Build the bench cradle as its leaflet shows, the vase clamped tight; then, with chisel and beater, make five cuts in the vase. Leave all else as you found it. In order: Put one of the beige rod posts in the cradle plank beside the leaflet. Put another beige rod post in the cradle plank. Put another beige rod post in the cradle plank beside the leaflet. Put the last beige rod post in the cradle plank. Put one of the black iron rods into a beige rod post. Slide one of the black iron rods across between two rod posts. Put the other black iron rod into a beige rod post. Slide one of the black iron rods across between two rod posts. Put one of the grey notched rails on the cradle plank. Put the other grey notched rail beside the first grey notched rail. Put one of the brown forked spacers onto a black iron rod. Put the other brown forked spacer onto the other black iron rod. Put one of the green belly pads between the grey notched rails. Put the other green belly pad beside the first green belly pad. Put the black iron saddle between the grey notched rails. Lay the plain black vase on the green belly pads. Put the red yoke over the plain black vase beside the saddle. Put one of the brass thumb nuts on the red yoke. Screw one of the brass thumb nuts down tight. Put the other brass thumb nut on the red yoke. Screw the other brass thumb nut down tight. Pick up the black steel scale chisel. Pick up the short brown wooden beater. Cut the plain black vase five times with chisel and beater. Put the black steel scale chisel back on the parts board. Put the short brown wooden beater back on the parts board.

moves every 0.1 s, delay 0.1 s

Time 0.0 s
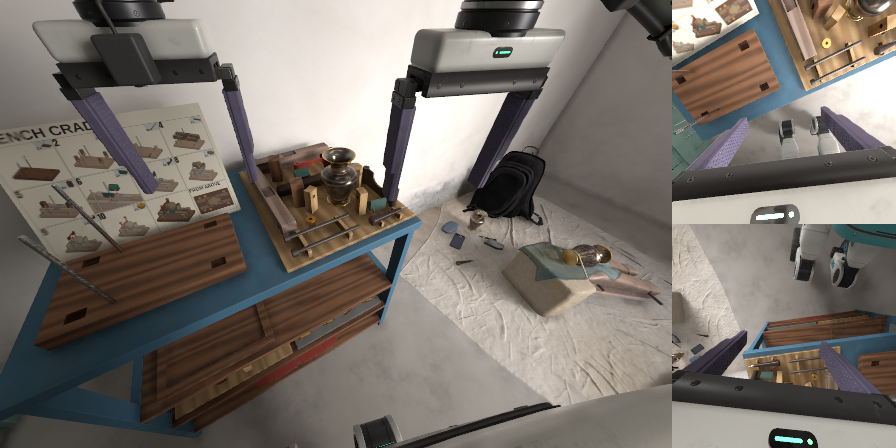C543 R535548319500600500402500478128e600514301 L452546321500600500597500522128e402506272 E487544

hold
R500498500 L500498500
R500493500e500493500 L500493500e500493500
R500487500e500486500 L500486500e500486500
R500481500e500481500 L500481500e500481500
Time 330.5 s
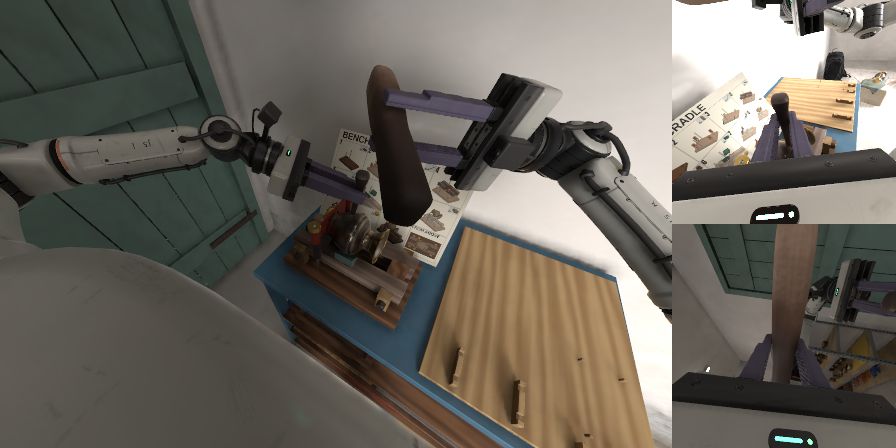C547 R512528317402482495483598497042e597560251 L514573339591541495494502400018e386542308 E531547

hold
hold
R491569503
R483627505
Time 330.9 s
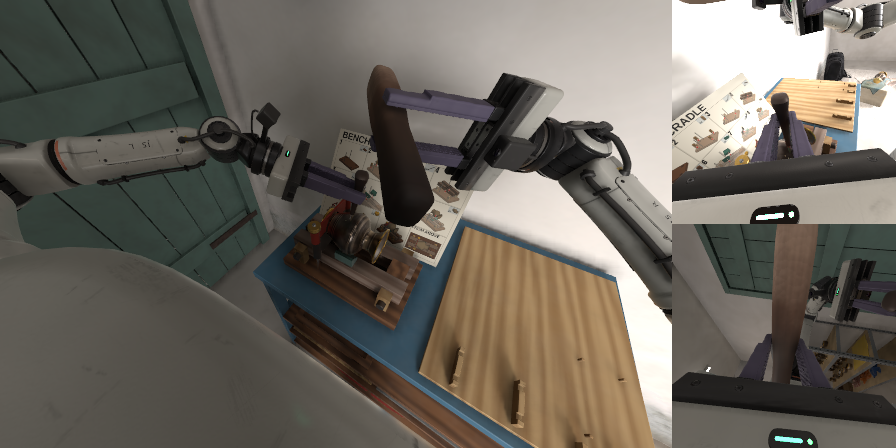C547 R512527317402482495482598497042e597560251 L513573339591540495494502400018e385542308 E531547

R487591502
R498516502499500499500
R514460513491500498490
R528421523486499503490 L503493497
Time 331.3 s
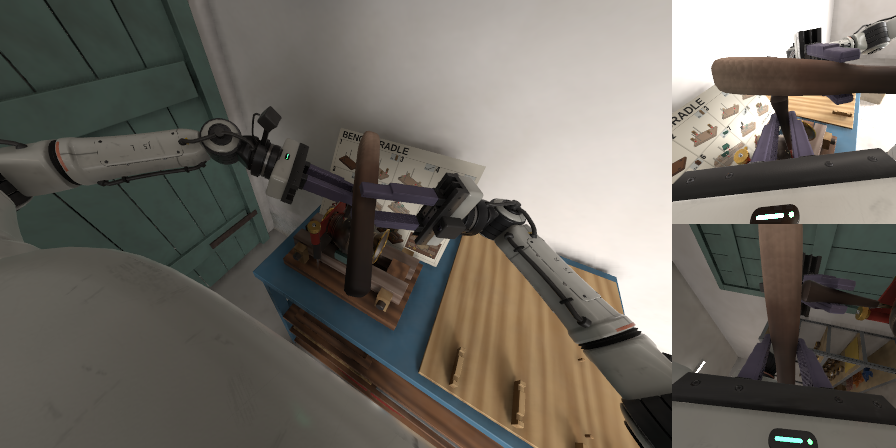C547 R508559318402479494479598500044e590576248 L513576339591542495494501400018e385542307 E531547

R528415522488499504490 L501492500
R519436515491500504490 L502489501499501499500
R510465507495500503490 L506492505495500498500
R504488503 L510498510491499497500
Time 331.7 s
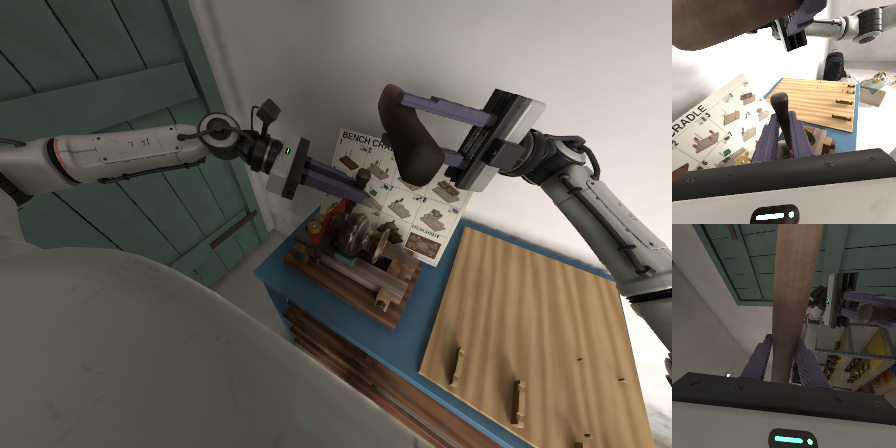C547 R519528326404473497474595483041e592560255 L514572339591541494493501400018e386542308 E531547

L509502510491500497500
L507504508493500497500
L503506504
R500499499501500500500 L499507501499499500500
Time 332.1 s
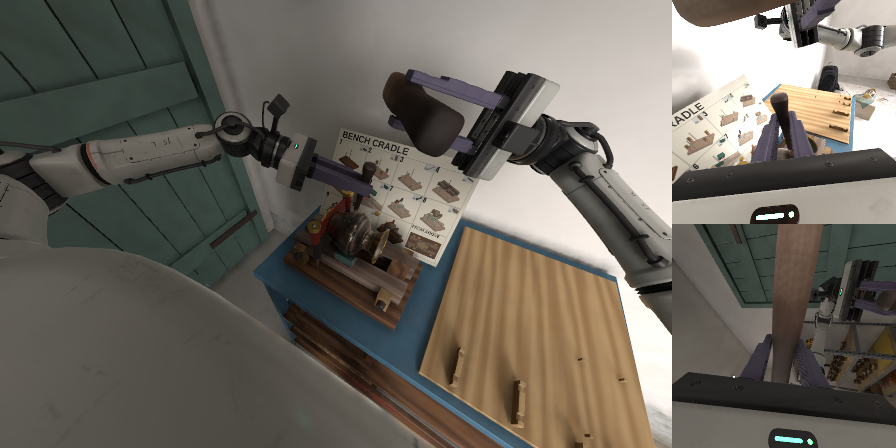C547 R520525327404472498473595482040e592559256 L518572343593536490493489401018e390548312 E531547

hold
L499504499
hold
hold
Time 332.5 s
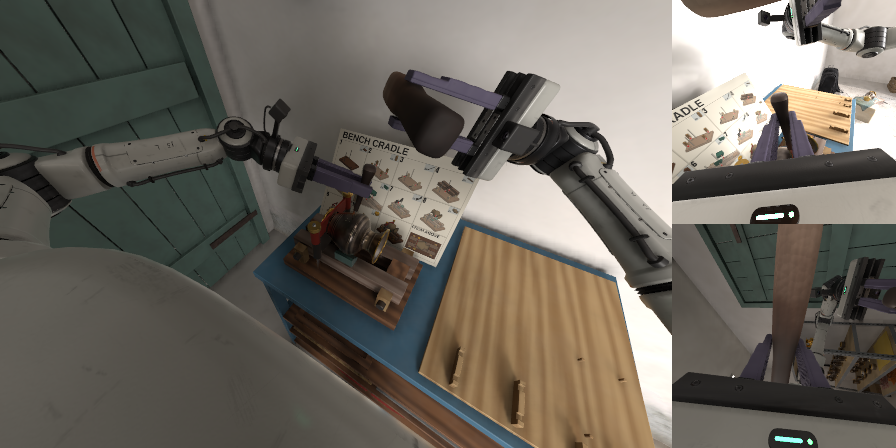C547 R520525327404473498473595482040e592559256 L517573343593535490494488401018e390548312 E531547

R503498504501498502500 L502498502500500499500
R506497509501496503500 L504496503499500498500
R503497507 L503498503
L500502501
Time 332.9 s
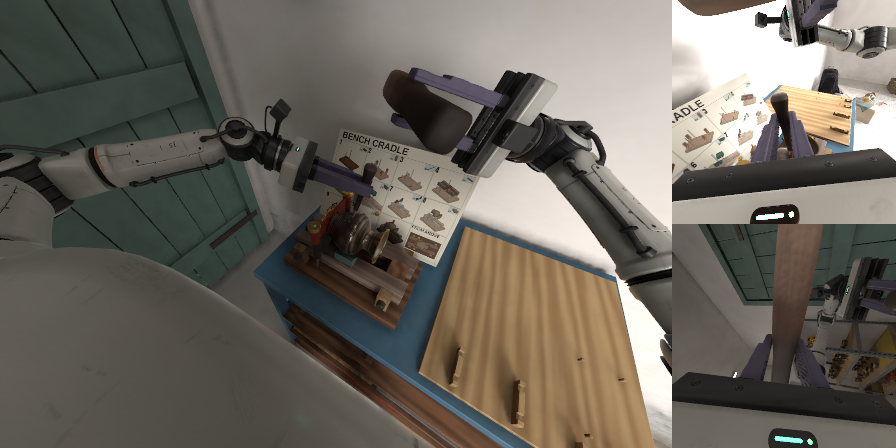C547 R521525329405470495472594482040e589557259 L518573344593534490494487401018e391549312 E531547

L499502499
hold
R500500501500500501500
hold
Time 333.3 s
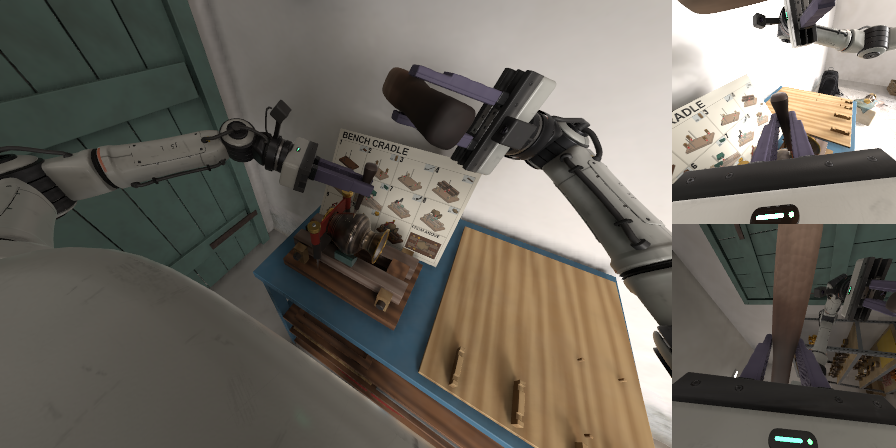C547 R521524330405470494472594482040e588556259 L518573345594533490494488401018e391549312 E531547

R497510498
R483567490
R471616483 L500503499
R480580487
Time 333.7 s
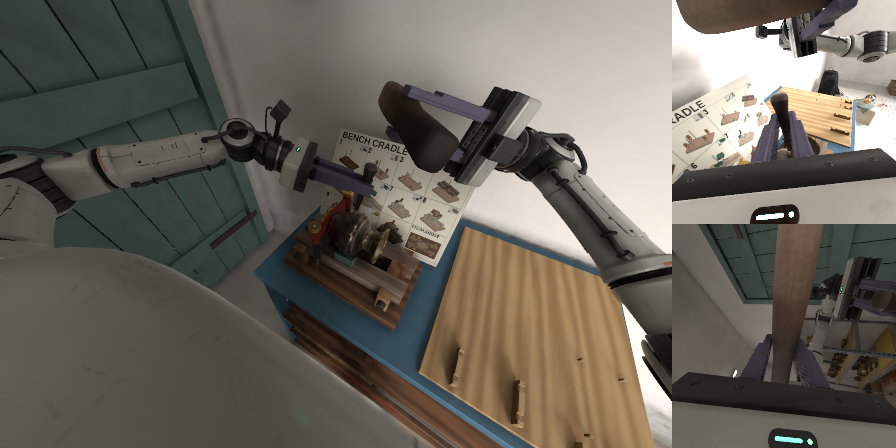C547 R518537328405471494472594483041e587563257 L518573345594533490494488401018e391549312 E531547

R496512498 L500501499
R510462509496498498490
R521430518495498500490 L502493500
R521427518496499500490 L502493501
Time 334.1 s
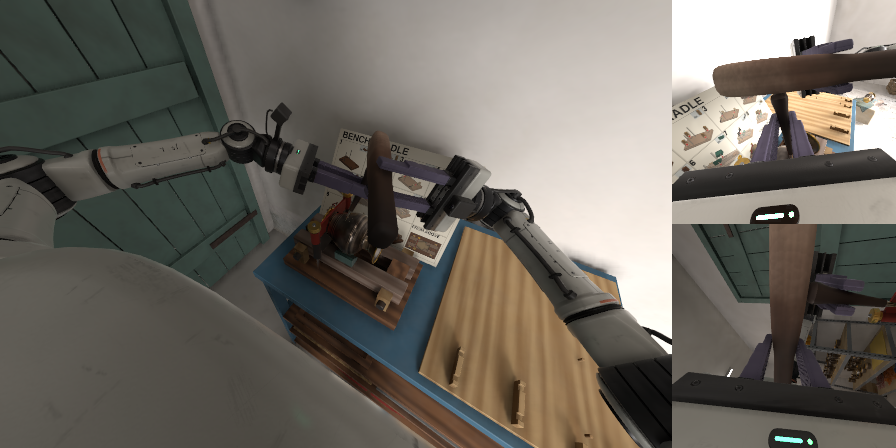C547 R516549327405468495469594483040e584570255 L518574344594534490494487401018e391549312 E531547

R515445513497500500490 L502490502500500499500
R508469507499500501490 L502494504499500496500
L502499506498499492500
L501503506497499491500
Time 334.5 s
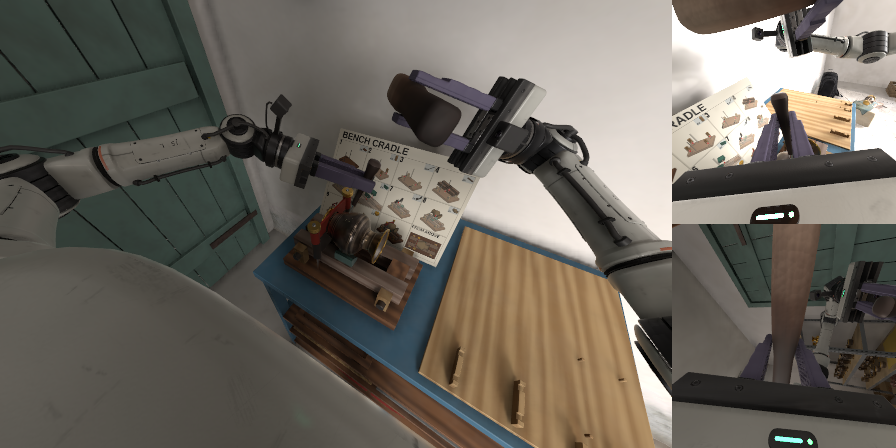C547 R523526333406467495469593479040e585556262 L519571345594531490494487401018e391550313 E531547

L500504505498499493500
L499506502499499496500
L498507499
hold
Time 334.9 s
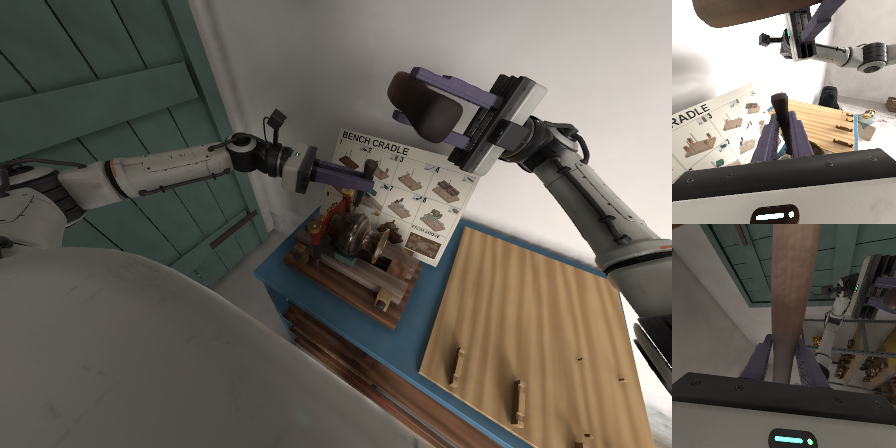C547 R523526333406467495468593479040e585556261 L519573347597521490494484401018e391554312 E531547

L499503499
R500499500
hold
R500499500501500501500 L500503499500500501500
R503499499501498504500 L500504498501501503500
R505499498500496507500 L500504497501501504500
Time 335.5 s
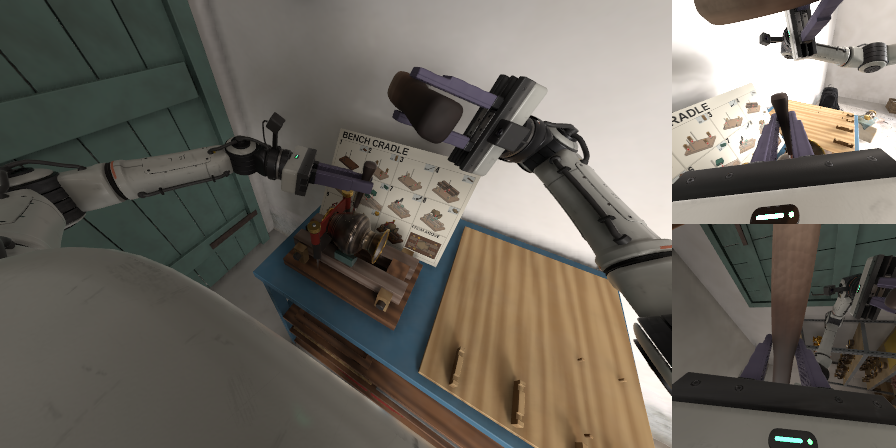C547 R523526333406467495468593479040e585556262 L519574347597520491494484401018e391554311 E531547

R503499499500496505500
hold
hold
hold
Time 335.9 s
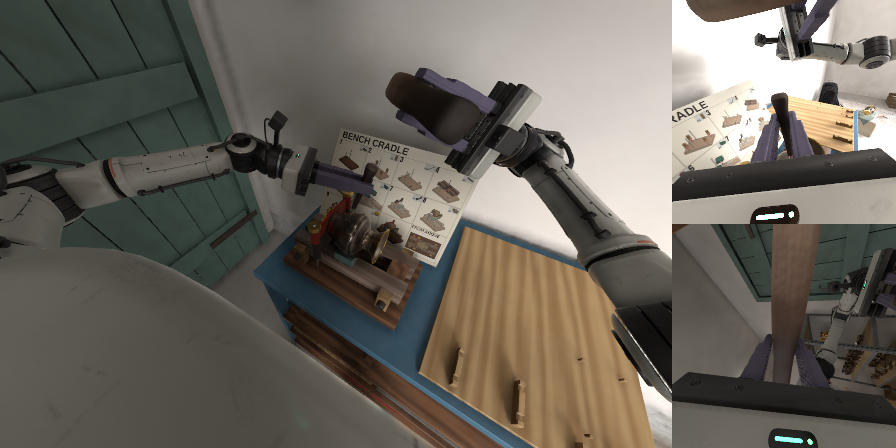C547 R524525332409460491463590478040e580556264 L519575347597524490494485401018e391553312 E531547

hold
hold
R479567489
R462622479 L500502499
R474586484
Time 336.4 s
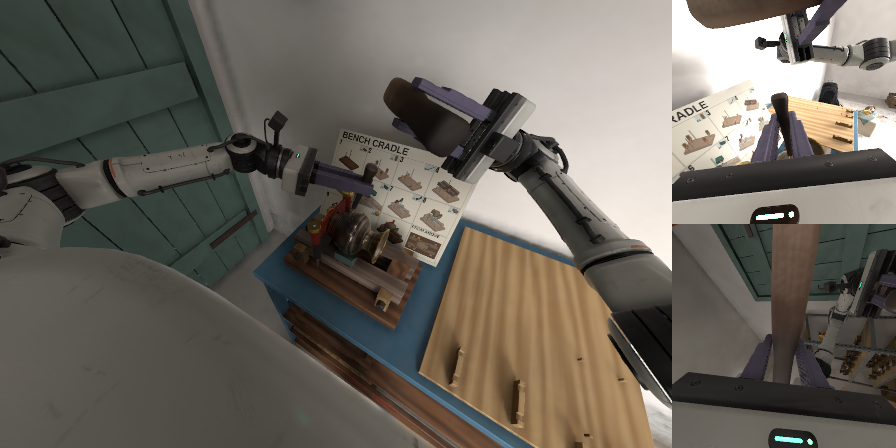C547 R521537331408462491465591479040e580562262 L519575347597524490494485401018e391553312 E531547

R494513496
R509465505497498497490 L502491500
R521434508496498498490e522468506 L502493500
R522433493498499499490 L502493501
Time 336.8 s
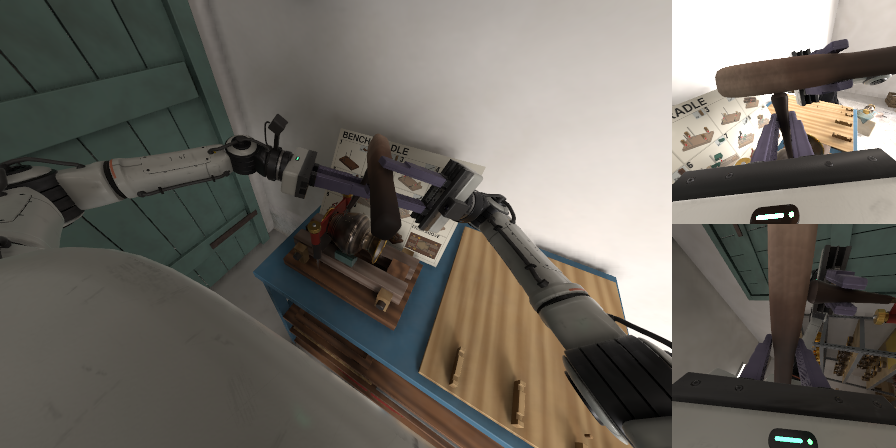C547 R516554327409460491462590480040e578570259 L518576346596525490494485401018e391553312 E531547

R517450475500499500490 L503490501
R512469475500500501490 L504489501500500503500
R505487488500500500500 L503491501501500506500
L500495500501501511500
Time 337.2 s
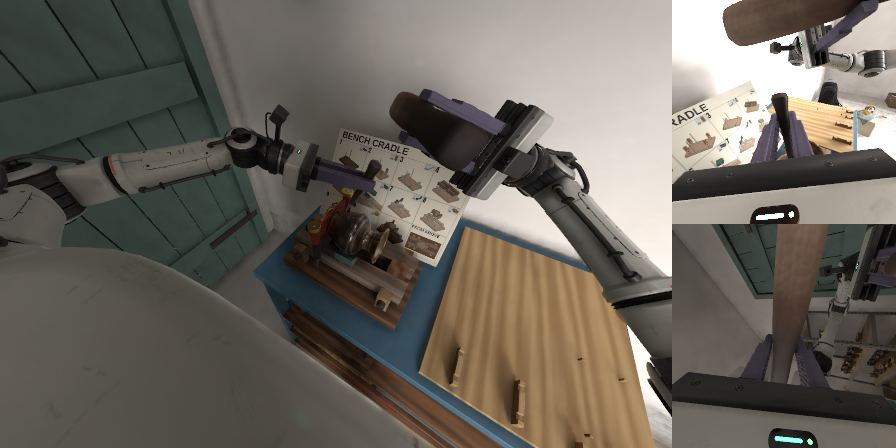C547 R524529323408461491463590478039e592565253 L519573347596525490494485401018e392552313 E531547

L498500498502500517500
L497503498502500517500
L497502499501500513500
R500499500 L498502500501500508500
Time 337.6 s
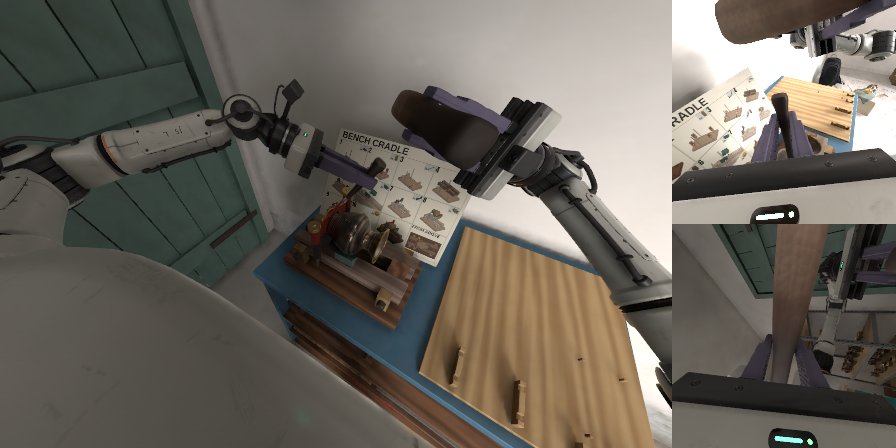C547 R525527321408461491463590477039e592565253 L520571346589544491496487401018e395547316 E531547

hold
L500499499500500501500
hold
hold
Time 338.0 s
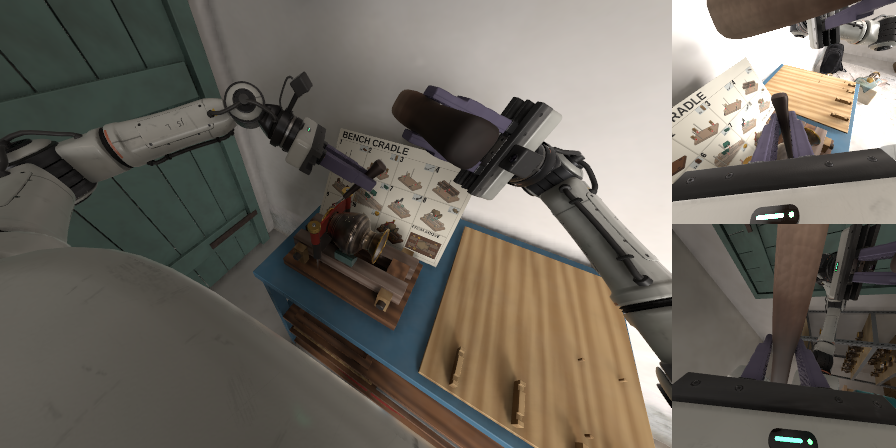C547 R525527321408461491463590478039e592565253 L519572347584553491498487401018e396547318 E531547

R501501500500500500500
R507508499496500496500
R515517498491500491500 L501500499500501500500
R525527496487500486500 L503501496502506499500
